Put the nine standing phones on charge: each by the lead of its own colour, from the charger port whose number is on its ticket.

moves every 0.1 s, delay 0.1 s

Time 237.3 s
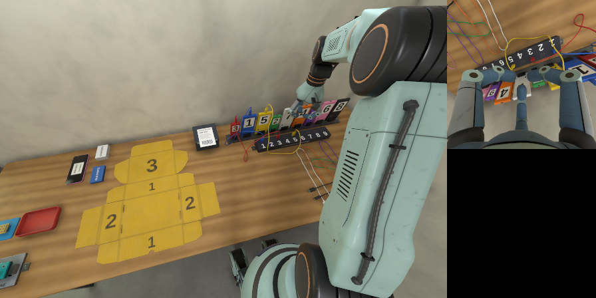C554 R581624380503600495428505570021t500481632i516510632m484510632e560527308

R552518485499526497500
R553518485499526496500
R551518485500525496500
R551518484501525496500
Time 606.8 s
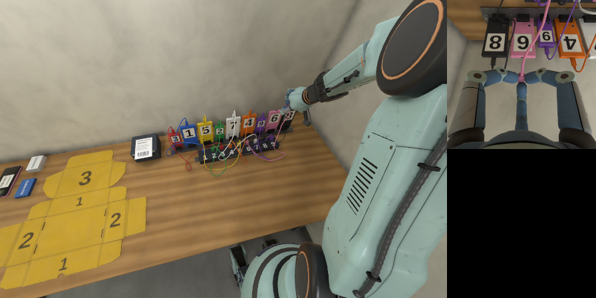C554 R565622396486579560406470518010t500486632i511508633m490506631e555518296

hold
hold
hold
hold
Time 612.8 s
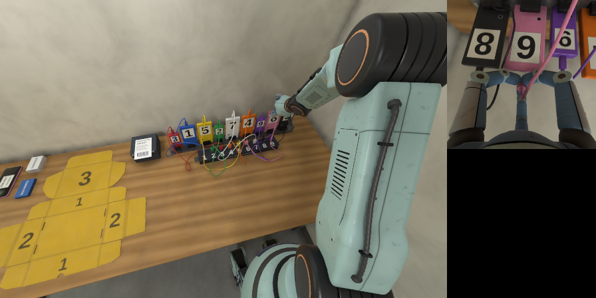C554 R561636410507577564403489523005t500490631i508504630m489507632e551528310

R496494503478510479500t500509495i488494492m513492490
R497494503474509487500t500510494i487493490m514491489
R499495503472508497500t500510493i486492490m515491488
R499495503472505506500
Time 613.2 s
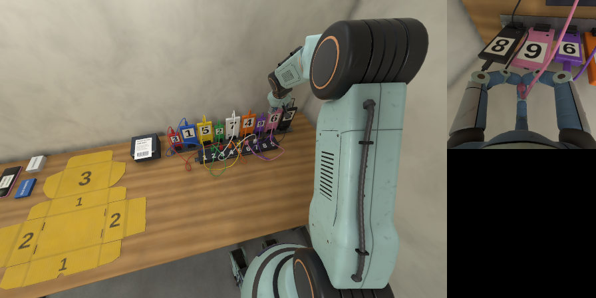C554 R561634411525591534407514533004t500491631i508504631m489507632e545534315

R499495504472502512500
R500496504476499516500
R501497503481497517500
R502498501489497512500
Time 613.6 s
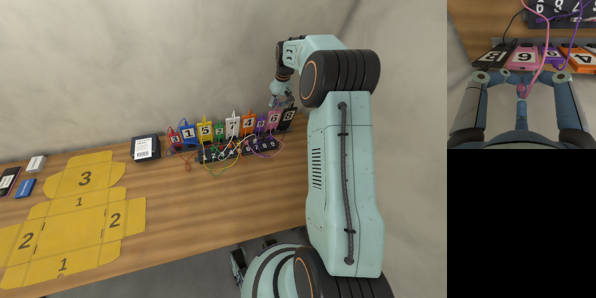C554 R560632411505600500404505529004t500491631i508504631m489507632e551550327

hold
Rt500509494i488494491m514492490
Rt500507496i491495493m511493492
hold
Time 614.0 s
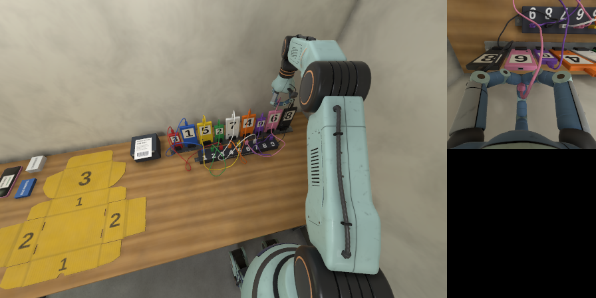C554 R560632411501600497404502527004t500491631i508504631m489507632e552553329

hold
hold
R501500500
hold
hold
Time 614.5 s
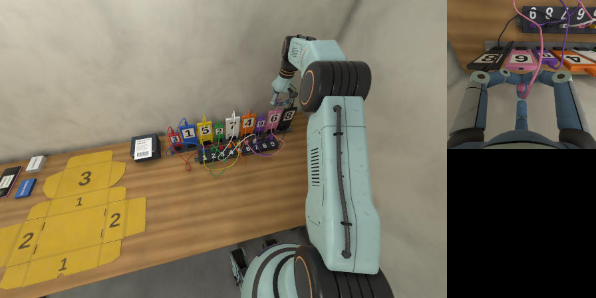C554 R560632411501600497404502528004t500491631i508504631m489507632e552553329

hold
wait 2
R500506499494501500500
R500512498488503499500
R500514498488503499500t500508495i490495492m512493491
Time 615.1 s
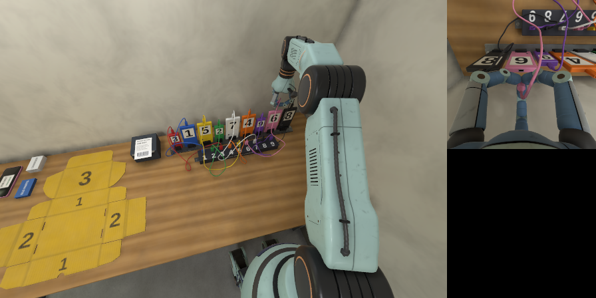C554 R560636410502599486405506530004t500491632i508504631m489507632e553561333

R501511498492502499500t500509494i488494491m513492490
R501507497496501499500t500508495i489495492m512493491
R500505498i490495493m511493492
R499503500
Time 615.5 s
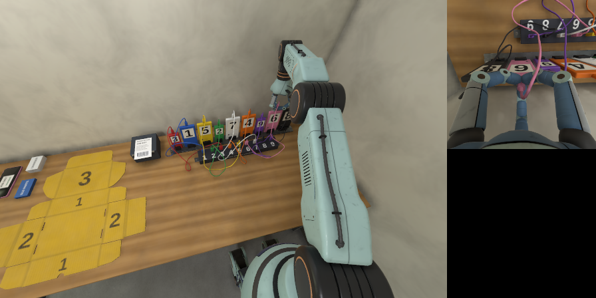C554 R561638409503598480405509531004t500491631i508504631m489507632e553569336

hold
hold
R500501501t500509494i488494491m514492490
R500502501t500507495i490495493m511493492
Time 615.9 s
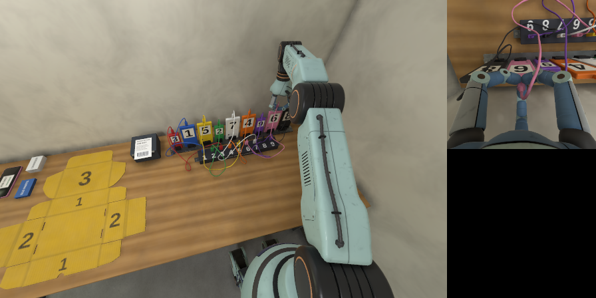C554 R561639410503598480405509531004t500491632i508504631m489507632e553569336

R500503501t500508495i489495492m512493491
R500504501t500509494i488494491m513492490
R500505501t500510493i486493489m515491488
R500505501t500511493
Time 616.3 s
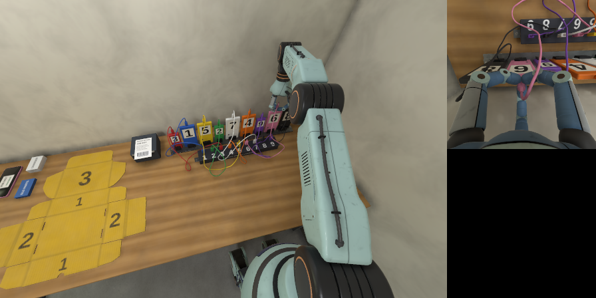C554 R561639410503598481405509531004t500491631i509503631m490507632e553570336

R500505501m515491488
hold
hold
R499503501499502500500
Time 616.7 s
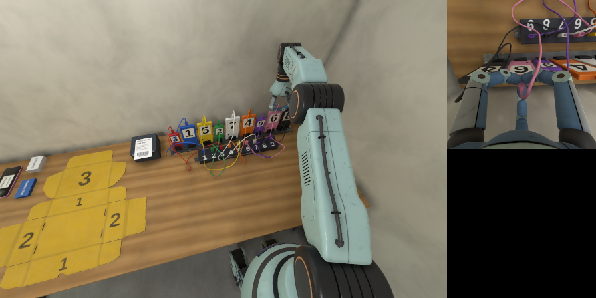C554 R561640410503598481405509531004t500491631i509503631m490507632e553570336

R499502501499503500500
R499502501500502500500
R499502501500502500500
R499502502
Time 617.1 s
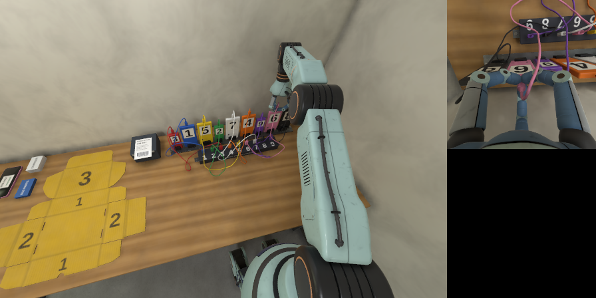C554 R561640410502598480406509534004t500491631i509503631m490507632e553571336

hold
hold
R500502501
R500502500
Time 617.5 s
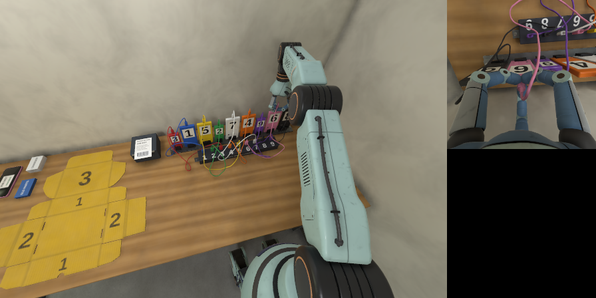C554 R561640410502598480407509535004t500491631i509503631m490507632e553571337

R500503500
R500504500
R500506500
hold
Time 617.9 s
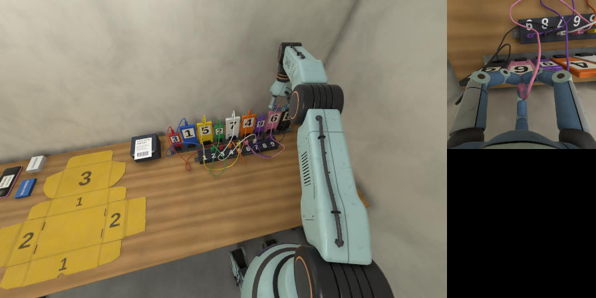C554 R561640410502598480407509535004t500491631i509503631m490507631e553570336

R499506500
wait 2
R500505500500501500500
R500505500500503500500
R500505500499504500500
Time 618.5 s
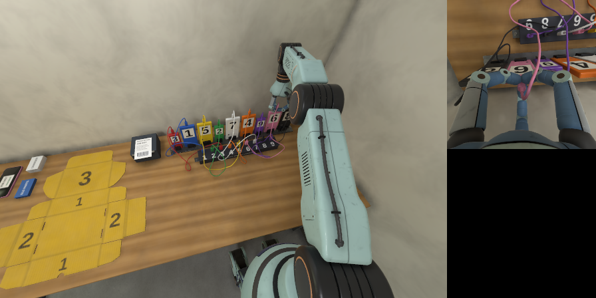C554 R561640410502598481407509536004t500491631i509503631m490507631e553570336

R500505501499503500500
R500505501500503500500
R500506500
hold
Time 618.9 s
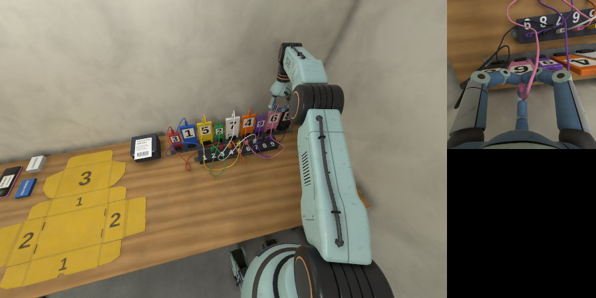C554 R561640410501598481409509540004t500491631i509502631m490507631e553570336

R500507500
R500507500
hold
R499506500
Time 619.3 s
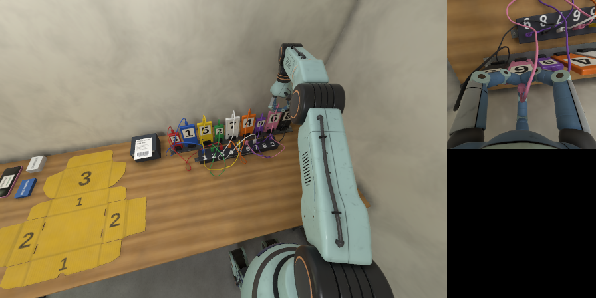C554 R561641410501598481409509540003t500492630i508501630m491508630e553570336

hold
hold
R499505500501500500500
R499505500503500500500
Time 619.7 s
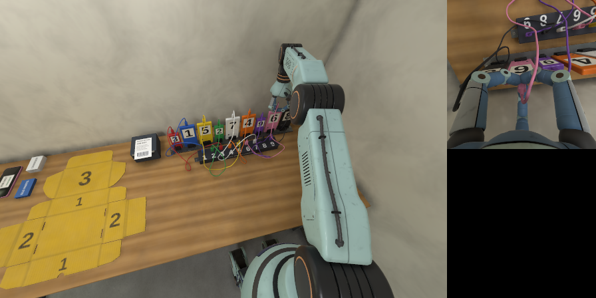C554 R561641410501598481409508540003t500492630i508500630m491508630e553569336

R500505500505500500500
R500505500505500500500
R499505499505500500500
R499505499504500500500
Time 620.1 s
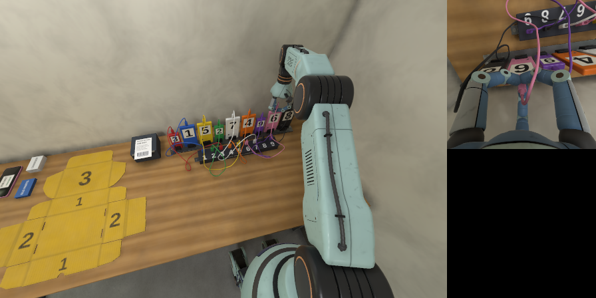C554 R561641410501599490409505541002t500492630i508500630m491508630e553560333

R499506499502500500500
R499506500
R500506500
hold
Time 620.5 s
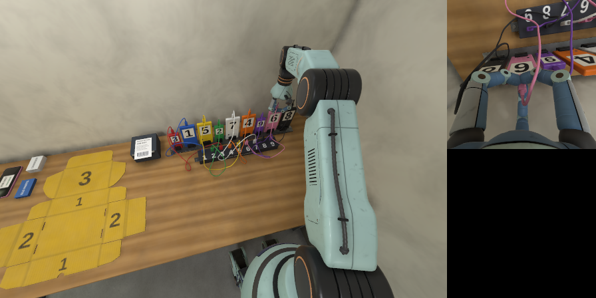C554 R561641410501600492409504541002t500492630i508500630m491508630e553558332

R499506500
hold
Rt500511492i483495487m515488487
R500503500t500517487i477492479m521484479
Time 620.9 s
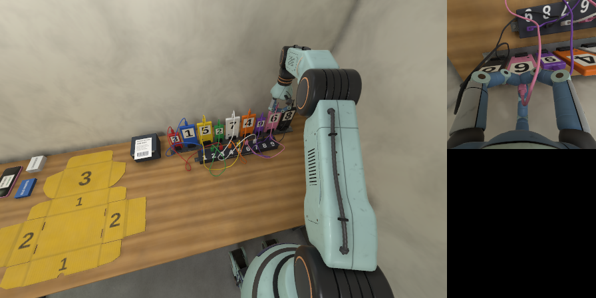C554 R561641410501600492409504541002t500492630i508500630m491508630e553558332

R500501500i478491479m522484479
R500500500500500500500t500511492i484494486m516488486
Rt500499499i497501497m504495497
R499500500t500491502i507507502m494500502
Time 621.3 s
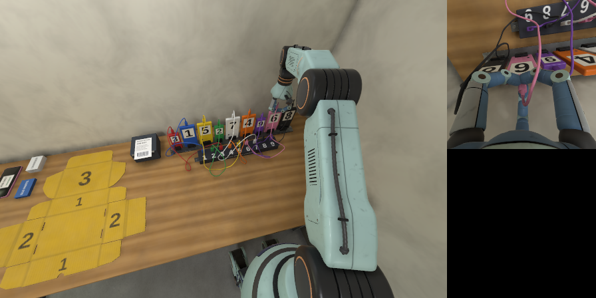C554 R561641410501600492409504541002t500492630i508500630m492508630e553558331

Rt500490503i509508503m493501503
R500500500t500490503i509509503m492501502
Rt500496501i504506502m493501502
Ri500503500m494501502
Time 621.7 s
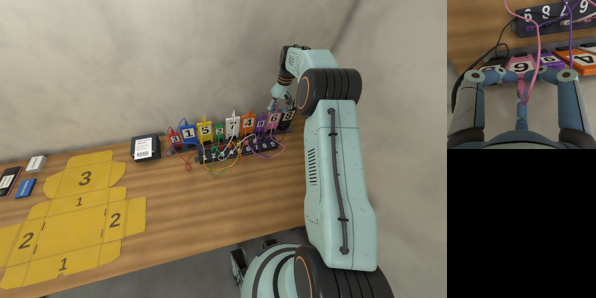C554 R561641410501600492409504541019t500481633i517508632m486508632e553558331

Rt500501500i499501500m498501501
Ri499500500m501500500
Rm502500500
R500500500i499500501
hold
Rm501500500
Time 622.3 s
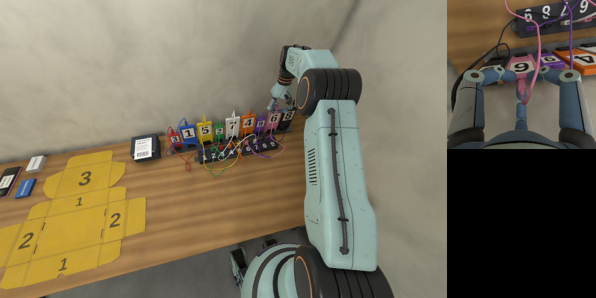C554 R561641410501600492409504541020t500482633i515509633m484509633e553558331

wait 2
R500495500503495501500
R500490500505490501500
R500489500506490501500
R500492500505492501500t500505500i495497500m505497500
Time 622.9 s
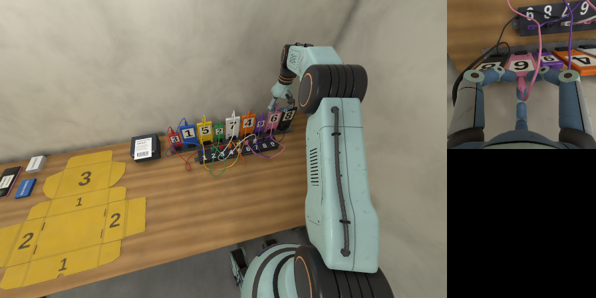C554 R561638410500600497405501533020t500482633i515509633m484509633e553552329

hold
R500500500t500505500
Rt500505499i495497499m505497499
R500501500t500505500i495497500m505497500
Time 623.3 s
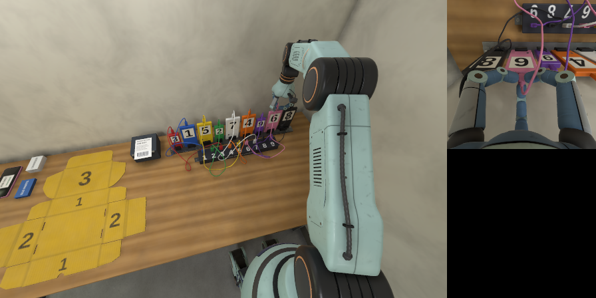C554 R561637410500600500404500528008t500488633i510506633m489506633e553550327

R500501500t500505500i499499500m500500499
R500502500t500507495i489493492m511494492
R500503500t500516487i479488480m521488480
Rt500520481i473484470m528484471
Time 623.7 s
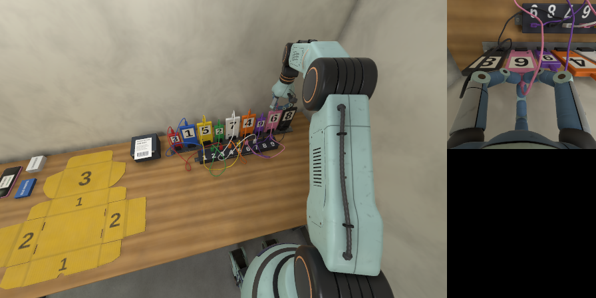C554 R561637410500600500404500528005t500490633i509505633m490506632e553551328

R500503500t500520482m527484472
R500504500
R500507500
R500511501i473484471
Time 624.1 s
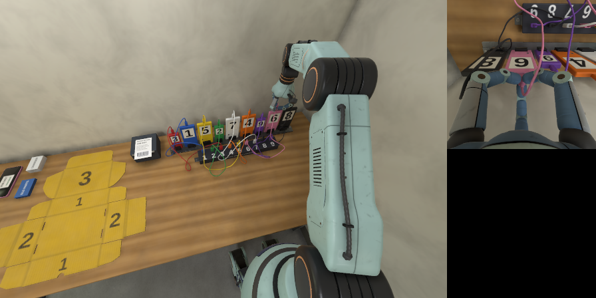C554 R561637410500600500404500528005t500490632i509505633m490506632e553551328

R500514501
R499517500
R499515500
R499512500t500520484i474485473m527484474
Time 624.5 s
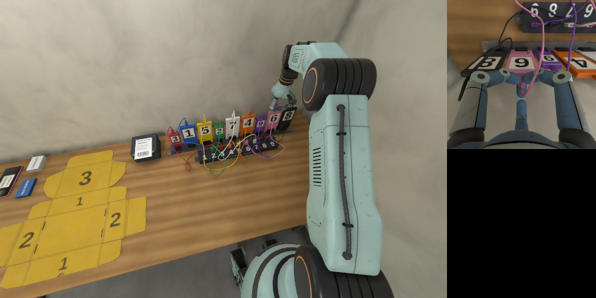C554 R561638411500600501404499528005t500490631i509505633m490506632e553551328

R499510500t500514489i480488481m521488482
R499509500t500501497i494497493m507496494
Rt500492501i505503499m495503500
R500507500t500491501i507505500m494504501
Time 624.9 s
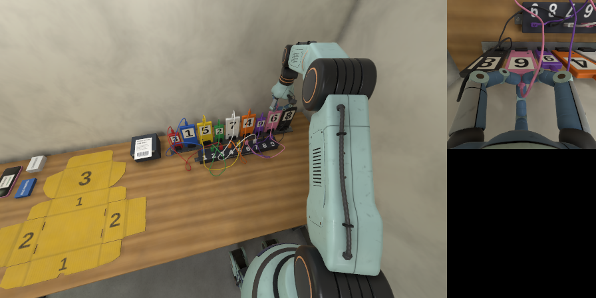C554 R560639410500600500404500528006t500488630i509505630m490505630e553551328

R500503500t500491502i509506502m492505502
R500497500t500496501i505504502m495503502
Rt500500501i502501501m499501501
Rt500501500
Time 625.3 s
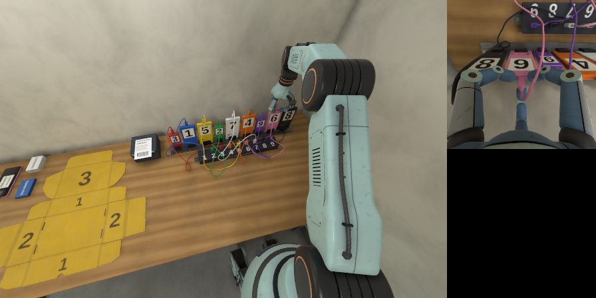C554 R560639410500600500404500528023t500480633i517510633m483510633e553551328

Ri499499500
hold
hold
R500487500
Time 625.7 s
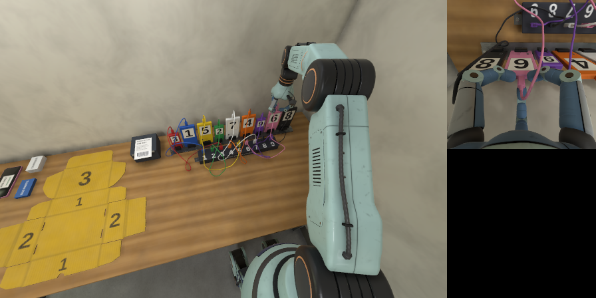C554 R560639410500600500404500528021t500481632i516509633m484510633e553551328

R499474499
R498466497
R498466493
R498467480499500500500
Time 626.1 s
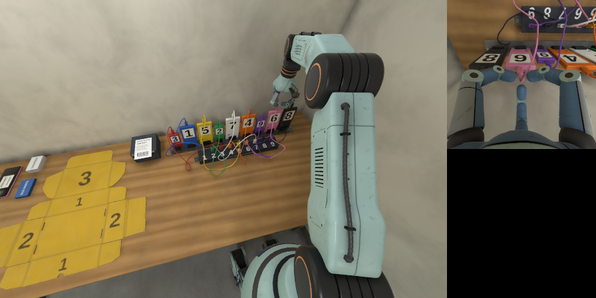C554 R560624408500600500404500528021t500481632i516509633m484510633e552545324

R499472466
R500477455500499501500
R502484448500499502500t500494500i505503500m495503499
R505494445501498503500t500486502i516509505m484509505
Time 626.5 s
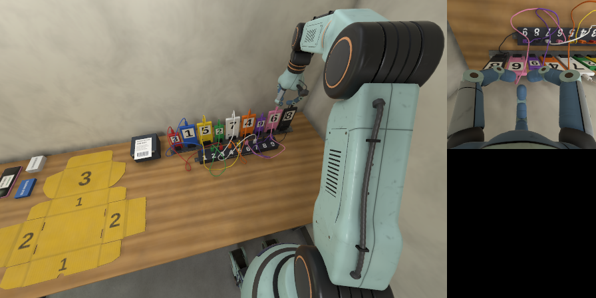C554 R560616388498600501404498527026t500478632i518510633m482511633e551527309

R508501444502498503500t500483508i520511511m481511511
R510506445502499503500t500483511
R510508445503499503500
R510509445504500502500
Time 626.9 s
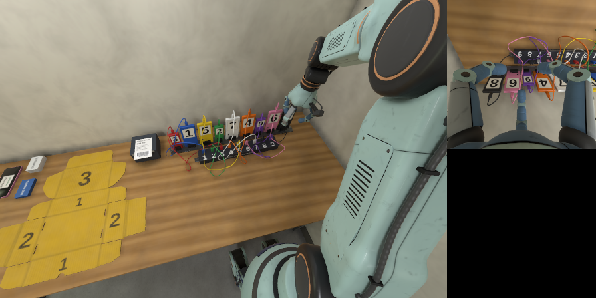C554 R564619363493600507403492525066t500459643i536520643m464521644e551514290

R510510444504500501500
R510510444504501500500
R509509446505502499500
R507507455504502498500
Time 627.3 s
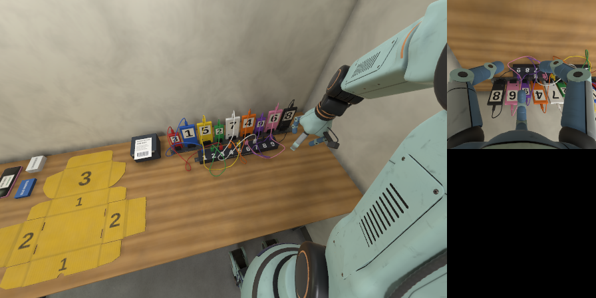C554 R568623343493599514404490525067t500459644i536521644m464521644e548507271

R505506466503502498500
R503503483
R501501495
hold
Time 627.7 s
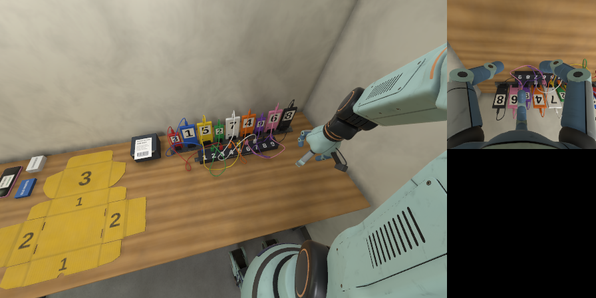C554 R569624334495598517404491527067t500459644i536521644m464521644e546505264

hold
R500500500500500500500
hold
hold
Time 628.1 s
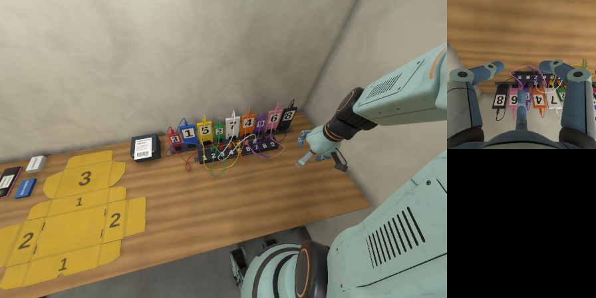C554 R569624334495598517404491527067t500459644i536521644m464521644e546505264

hold
hold
hold
hold
